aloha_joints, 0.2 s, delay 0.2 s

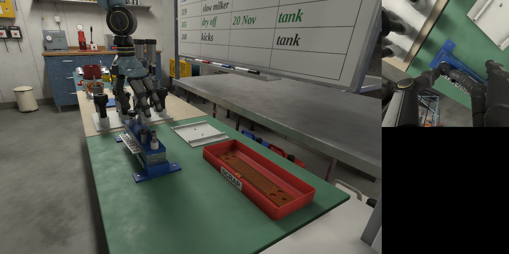R joints -28 60 -22 107 53 24 31, 668 113 138, 1 0 -100, 43 -90 0, 20, tips 0 -24 175, 30 100 175, 0 19 176, -30 95 176. Torso joints 749. Base. Camera 385 -614 380, 56 73 -40, 80 -60 1
[-0.495, 1.046, -0.390, 1.859, 0.933, 0.418, 0.534, 0.13, 0.000, -0.024, 0.175, 0.030, 0.100, 0.175, 0.000, 0.019, 0.176, -0.030, 0.095, 0.176, 0.749, 0.000, 0.000, 0.000]

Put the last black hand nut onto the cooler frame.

[-0.305, 0.994, -0.278, 1.910, 0.786, 0.344, 0.104, 0.30, 0.000, -0.037, 0.176, 0.030, 0.119, 0.162, 0.000, 0.034, 0.177, -0.030, 0.116, 0.164, 0.748, 0.000, 0.000, 0.000]
